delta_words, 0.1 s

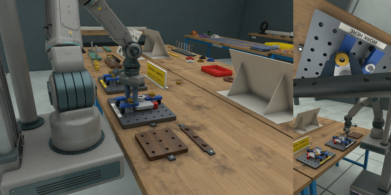R -57 378 870, -1 100 0, -79 -1 61, 30. Base. Camera 460, 1 39 92, 100 -3 0

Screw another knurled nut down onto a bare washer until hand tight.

R down 1 cw 10 close 30 B500500500
